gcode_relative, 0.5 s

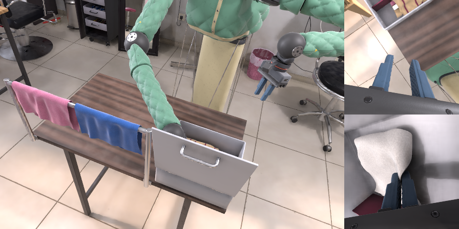R 766 392 792, -16 55 -82, 23 -78 -58, 4. L 488 458 1072, 17 -9 -98, -49 -87 0, 28. Camera 1330 587 1653, -62 -38 -69, -60 80 10

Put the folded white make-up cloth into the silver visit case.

T1 G91 G1 X-0.4 Y-0.5 Z-0.1 A0.2 B-0.4 C0.0 S22.0
T2 G91 G1 X-0.1 Y0.1 Z0.0
